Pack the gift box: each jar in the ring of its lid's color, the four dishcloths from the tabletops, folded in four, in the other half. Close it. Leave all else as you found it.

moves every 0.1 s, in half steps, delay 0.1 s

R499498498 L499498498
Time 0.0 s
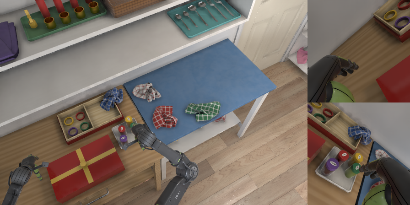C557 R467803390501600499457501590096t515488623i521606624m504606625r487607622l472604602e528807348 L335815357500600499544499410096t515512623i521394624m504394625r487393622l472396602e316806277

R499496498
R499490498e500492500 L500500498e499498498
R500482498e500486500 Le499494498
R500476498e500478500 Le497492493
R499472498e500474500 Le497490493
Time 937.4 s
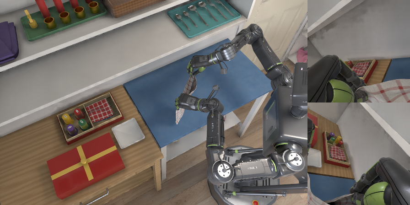C557 R540765466469595504405469508000t514540625i522549625m504549626r487547622l473549609e626746518 L522777428469590531586540468000t515463626i523450626m504452626r488453622l472451609e556755329

R513526505499524506500 L493470503478508513500e505464513
R509526504493522504500 L493470503486508509500e504474507
R508526502487518505500 L493472503493510504500
R506524499482514508500 L493470503495510503500
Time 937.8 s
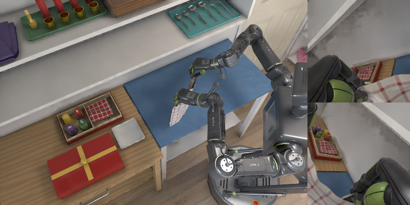C557 R542770467466594505409466525000t514540625i522549625m504549626r487547622l473549609e627747519 L520771429464591521580542458000t515463626i523450626m504452626r488453622l472451609e557748332

R505524497479512510500 L491472502498510500500
R503524497477512509500 L493472504500510500500
R501526494478512507500 L493472504500510500500
R500526492478512507500 L492472506500512498500
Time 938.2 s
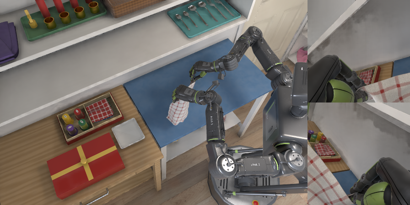C557 R542776467461592495414465537000t514540625i522549625m504549626r487547622l473549609e629752521 L519766430465591522577541452000t515463626i523450626m504452626r488453622l472451609e558745332

R498526491477512509500 L490472506500512498500
R496526491477512509500e500518502 L492474506500510500500
R494524488477512509500e498514501 L492476506500510500500
R494524488477512509500 L493478504500512500500
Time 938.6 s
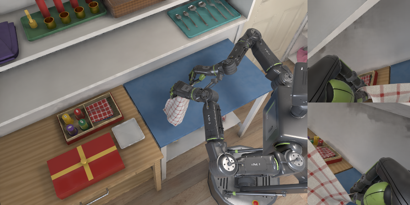C557 R541782465454588484420468551000t514540625i522549625m504549626r487547622l473549609e629757522 L517761432468592524573540445000t515463626i523450626m504452626r488453622l472451609e558744332

R493524486477512509500 L493480504500512498500
R491522486477512509500 L495482505500510498500
R491520486478512507500 L495482505500510500500
R491522484478512507500 L495482505500510500500
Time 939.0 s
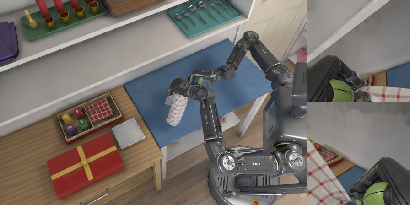C557 R539787462446580473428473564000t514540625i522549625m504549626r487547622l473549609e628761521 L515757434471592527569539439000t515463626i523450626m504452626r488453622l472451609e558744333

R490520483477514509500 L495484503500510500500
R488518483477514509500 L495488503500510500500
R488516483477512509500 L493488503500510500500
R488516483477512509500 L494490501500510500500
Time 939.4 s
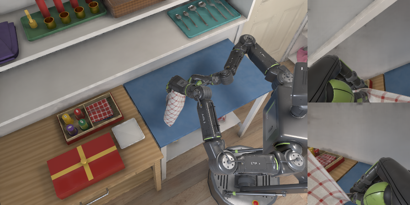C557 R536791459439572467436480574000t514540625i522549625m504549626r487547622l473549609e624766520 L514754436473592528564539434000t515463626i523450626m504452626r488453622l472451609e558744335

R486516480477512509500e476520486 L496490501500510500500
R486518480477512509500e475520484 L497490503500510500500
R486518480478512507500 L495490503500510500500e500496508
R486516482480512508500 L496492501500508500500
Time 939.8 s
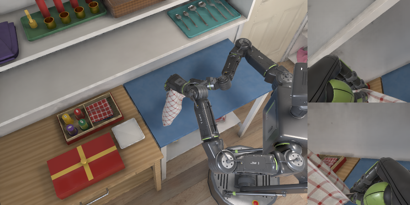C557 R532795455430560460445491583000t514540625i522549625m504549626r487547622l473549609e619771518 L512753437476592530558538428000t515463626i523451625m504452626r488453622l472451609e558744336

R488512483482510508500 L498490501500508500500
R491512486484508507500 L498494500
R494508490489506504500 L498492500500504500500
hold
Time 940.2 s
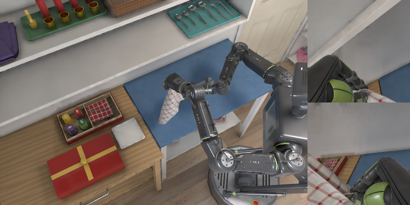C557 R529797452425551458451499587000t514540625i522549625m504549626r487547622l473549609e616775515 L511752438477593530555538426000t515463626i523451625m504452626r488453622l472451609e558744337

L502494499500502500500
R503500497
hold
hold
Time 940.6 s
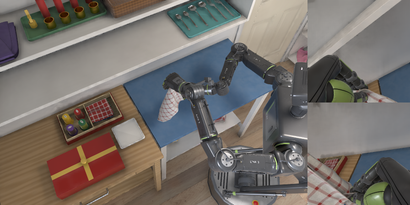C557 R528798451424550458452500588000t514540625i522549625m504549626r487547622l473549609e615776514 L511752438478593530554538425000t515464626i523451625m504452626r488453622l472451609e557744338

hold
hold
hold
hold
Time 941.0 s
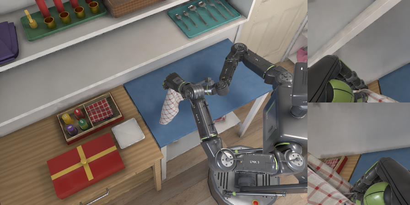C557 R528798451424550458452500588000t514540625i522549625m504549626r487547622l473549609e615776514 L511752438478593531554538425000t515464626i523451625m504452626r488453622l472451609e557744338

hold
hold
hold
hold
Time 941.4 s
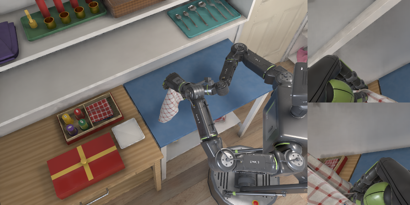C557 R528798451424550458452500588000t514540625i522549625m504549626r487547622l473549609e615776514 L511752438478593531554538425000t515464626i523451625m504452626r488453622l472451609e557744338

hold
hold
hold
hold
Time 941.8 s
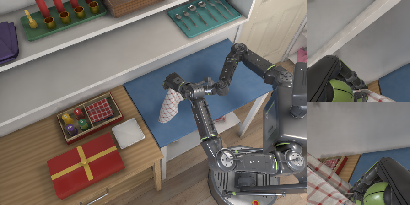C557 R528798451424550458452500588000t514540625i522549625m504549626r487547622l473549609e615776514 L511752438478593531554538425000t515464626i523451625m504452626r488453622l472451609e557744338

hold
hold
hold
hold
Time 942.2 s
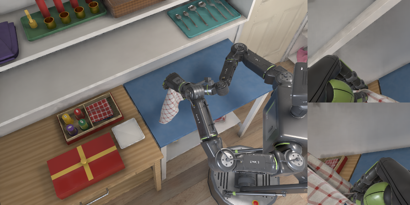C557 R528798451424550458452500588000t514540625i522549625m504549626r487547622l473549609e615776514 L511752438478593531554538425000t515464626i523451625m504452626r488453622l472451609e557744338

hold
hold
hold
hold
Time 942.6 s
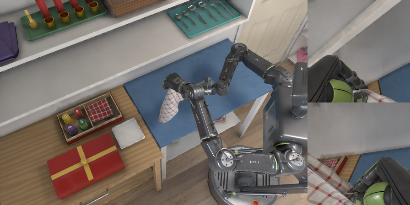C557 R528798451424550458452500588000t514540625i522549625m504549626r487547622l473549609e615776514 L511752438478593531554538425000t515464626i523451625m504452626r488453622l472451609e557744338

hold
hold
hold
hold
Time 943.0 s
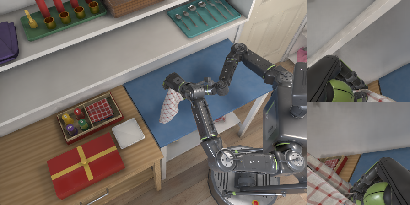C557 R528798451424550458452500588000t514540625i522549625m504549626r487547622l473549609e615776514 L511752438478593531554538425000t515464626i523451625m504452626r488453622l472451609e557744338

hold
hold
hold
R502500499500500500500t502515495
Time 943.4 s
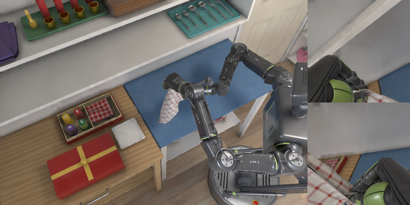C557 R528798451424550458452500588000t514540625i522549625m504549626r487547622l473549609e615776514 L511752438478593531554538425000t515464626i523451625m504452626r488453622l472451609e557744338

Rt501507497i499499499m500502499r499506501l498506501
Rt501493499i499512501m500512500r500513501l498514501
Rt501483499i500521500m500517500r499523501l499522501
Rt500481500i499522499m500520500r500516500l501519499
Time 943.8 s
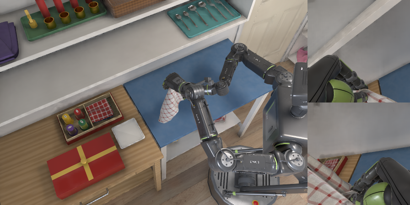C557 R528798451424549458452501588002t516538624i521554626m504556625r487555622l471558610e615777514 L511752438478593531554538425000t515463626i523451625m504452626r488453622l472451609e557744338

R502498499t499485500m500513500r501509499
Rt500494500i499506500r501506499l501506499
Rt500499500i500501500
hold
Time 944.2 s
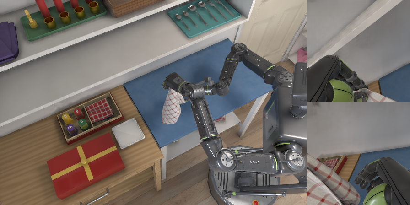C557 R529798452424550458452500588036t515521624i521573625m504572626r488570622l472574609e615777514 L511751438478593531554538425000t515463626i523451625m504452626r488453622l472451609e557744338

hold
hold
hold
hold
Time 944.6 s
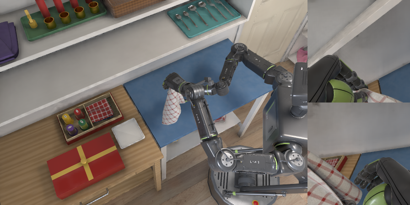C557 R529798452424550458452500588036t515522624i521572625m504572626r488572622l472575609e615777514 L511751438478593531554538425000t515463626i523451625m504452626r488453622l472451609e557744338

hold
hold
hold
R501498496
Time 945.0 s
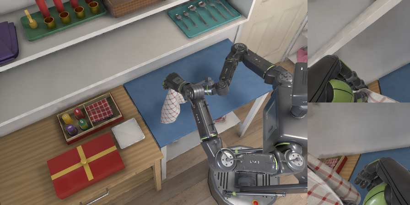C557 R529798452424550458452500588036t515522624i521572625m504572626r488572622l472575609e615777514 L511751438478593531554538425000t515463626i523451625m504452626r488453622l472451609e557744338

hold
hold
hold
R509496504
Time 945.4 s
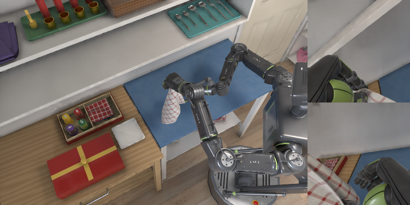C557 R528798451424550458452500588036t515522624i521572625m504572626r488572622l472575609e615777514 L511751438478593531554538425000t515463626i523451625m504452626r488453622l472451609e557744338

R518494510
R523494516
R523496516
R522500513
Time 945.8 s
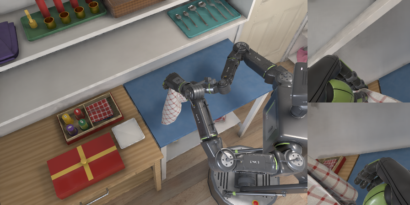C557 R532797454424550458452500588036t515522624i521572625m504572626r488572622l472575609e618776516 L511751438478593531554538425000t515463626i523451625m504452626r488453622l472451609e557744338

R520504511
R521506509
R517506506
R512502503
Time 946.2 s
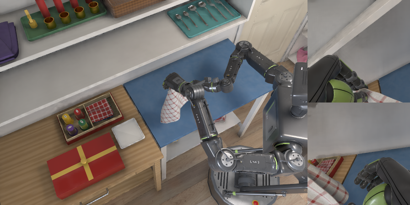C557 R536799457424550458452500588036t515522624i521572625m504572626r488572622l472575609e623777519 L511751438478593531554538425000t515463626i523451625m504452626r488453622l472451609e557744338

hold
hold
hold
hold
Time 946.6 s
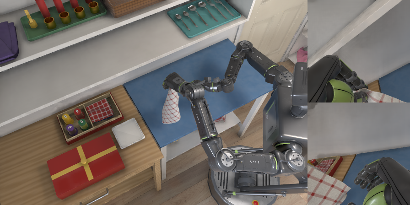C557 R537799457424550458452500588036t515522624i521572625m504572626r488572622l472575609e624777519 L511751438478593531554538425000t515463626i523451625m504452626r488453622l472451609e557744338

hold
hold
hold
hold
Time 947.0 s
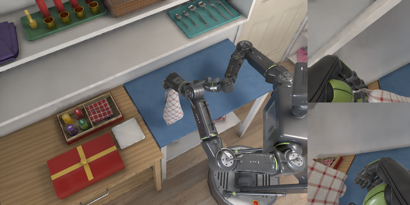C557 R537799457424550458452500588036t515522624i521572625m504572626r488572622l472575609e624777519 L511751438478593531554538425000t515463626i523451625m504452626r488453622l472451609e557744338

hold
hold
hold
hold
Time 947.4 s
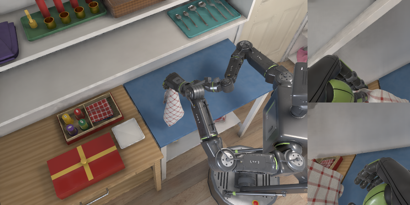C557 R537799457424550458452500588036t515522624i521572625m504572626r488572622l472575609e624777519 L511751438478593531554538425000t515463626i523451625m504452626r488453622l472451609e557744338

hold
hold
hold
hold
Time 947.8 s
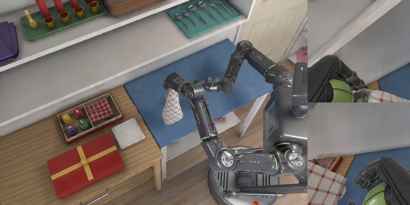C557 R537799457424550458452500588036t515522624i521572625m504572626r488572622l472575609e624777519 L511751438478593531554538425000t515463626i523451625m504452626r488453622l472451609e557744338

hold
hold
hold
hold
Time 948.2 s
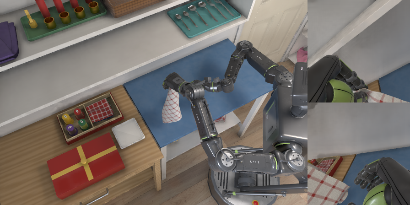C557 R537799457424550458452500588036t515522624i521572625m504572626r488572622l472575609e624777519 L511751438478593531554538425000t515463626i523451625m504452626r488453622l472451609e557744338

hold
hold
hold
hold
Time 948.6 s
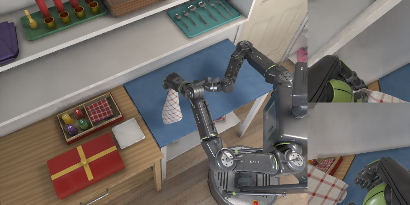C557 R537799457424550458452500588036t515522624i521572625m504572626r488572622l472575609e624777519 L511751438478593531554538425000t515463626i523451625m504452626r488453622l472451609e557744338

hold
hold
hold
hold
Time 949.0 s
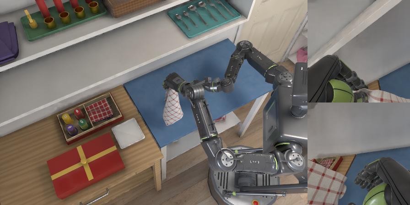C557 R537799457424550458452500588036t515522624i521572625m504572626r488572622l472575609e624777519 L511751438478593531554538425000t515463626i523451625m504452626r488453622l472451609e557744338

hold
hold
hold
hold
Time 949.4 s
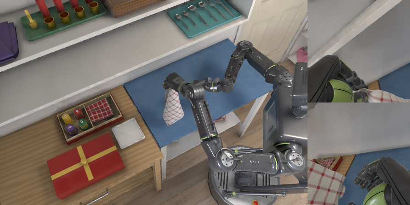C557 R537799457424550458452500588036t515522624i521572625m504572626r488572622l472575609e624777519 L511751438478593531554538425000t515463626i523451625m504452626r488453622l472451609e557744338

hold
hold
hold
hold
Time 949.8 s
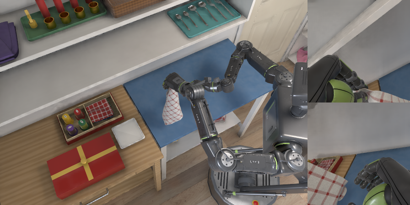C557 R537799457424550458452500588036t515522624i521572625m504572626r488572622l472575609e624777519 L511751438478593531554538425000t515463626i523451625m504452626r488453622l472451609e557744338

hold
hold
hold
hold
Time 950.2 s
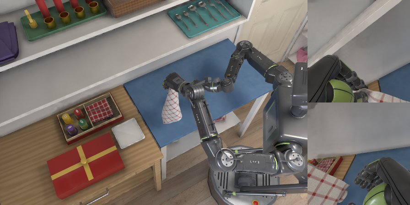C557 R537799457424550458452500588036t515522624i521572625m504572626r488572622l472575609e624777519 L511751438478593531554538425000t515463626i523451625m504452626r488453622l472451609e557744338

hold
hold
hold
hold
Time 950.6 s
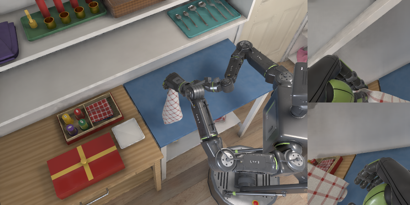C557 R537799457424550458452500588036t515522624i521572625m504572626r488572622l472575609e624777519 L511751438478593531554538425000t515463626i523451625m504452626r488453622l472451609e557744338

hold
hold
hold
hold
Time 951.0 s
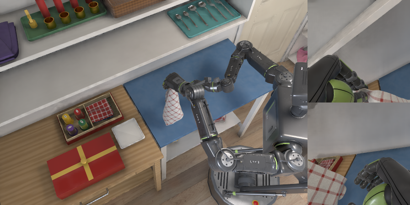C557 R537799457424550458452500588036t515522624i521572625m504572626r488572622l472575609e624777519 L511751438478593531554538425000t515463626i523451625m504452626r488453622l472451609e557744338

hold
hold
hold
hold
hold
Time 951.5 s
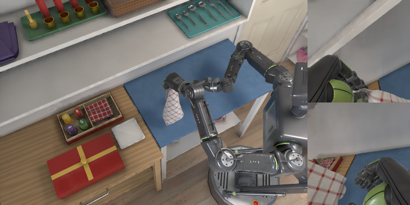C557 R537799457424550458452500588036t515522624i521572625m504572626r488572622l472575609e624777519 L511751438478593531554538425000t515463626i523451625m504452626r488453622l472451609e557744338

hold
hold
hold
hold
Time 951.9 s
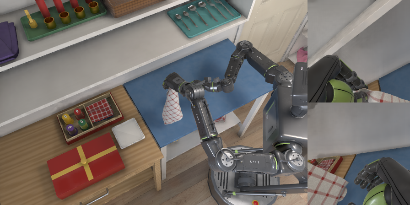C557 R537799457424550458452500588036t515522624i521572625m504572626r488572622l472575609e624777519 L511751438478593531554538425000t515463626i523451625m504452626r488453622l472451609e557744338

hold
hold
hold
hold
hold
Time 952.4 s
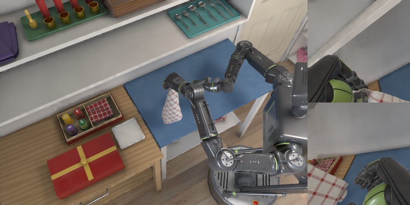C557 R537799457424550458452500588036t515522624i521572625m504572626r488572622l472575609e624777519 L511751438478593531554538425000t515463626i523451625m504452626r488453622l472451609e557744338

hold
hold
hold
hold
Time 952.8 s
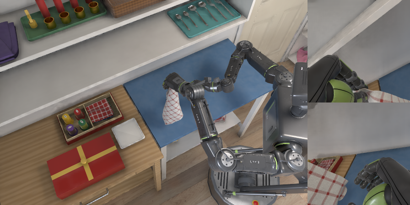C557 R537799457424550458452500588036t515522624i521572625m504572626r488572622l472575609e624777519 L511751438478593531554538425000t515463626i523451625m504452626r488453622l472451609e557744338

hold
hold
hold
hold
hold
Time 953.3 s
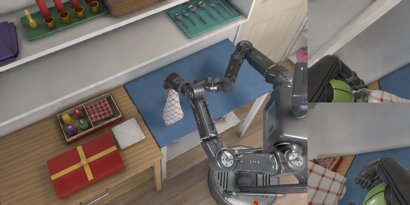C557 R537799457424550458452500588036t515522624i521572625m504572626r488572622l472575609e624777519 L511751438478593531554538425000t515463626i523451625m504452626r488453622l472451609e557744338

hold
hold
hold
R510496502500494500500 L505498495500506500500
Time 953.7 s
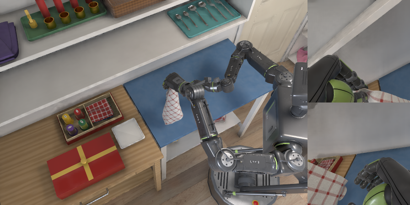C557 R537799457424550458452500588036t515522624i521572625m504572626r488572622l472575609e624777519 L511751438478593531554538425000t515463626i523451625m504452626r488453622l472451609e557744338

R519494506500490502500 L510496492498514500500
R527492508500486502500 L514496491497520497500
R527492508500484502500 L516498493497520497500
R524492510500484502500 L514498493496520499500
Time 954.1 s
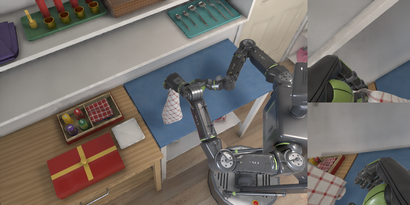C557 R540798458427549453446500584036t515522624i521572625m504572626r488572622l472575609e630776522 L513751437482593531547536420000t515463626i523451625m504452626r488453622l472451609e557745337

R523492507500484502500 L512498491496522499500
R521492505498484501500 L512498491499522498500
R518494500498484501500 L514498491499522498500
R515494499500486502500 L512498493496522499500
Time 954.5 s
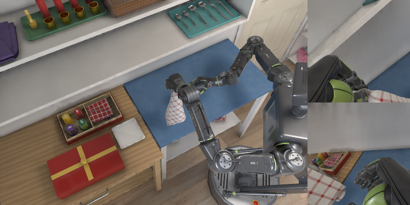C557 R544797460431548445438500578036t515522624i521572625m504572626r488572622l472575609e641774526 L515751436487594531536534413000t515463626i523451625m504452626r488453622l472451609e557747338

R511494496500490502500 L512498494496522499500
R507496496500490502500 L512498494498522500500
R505496495500490502500 L510496494498522500500
R504496493498490501500 L508498494498520500500
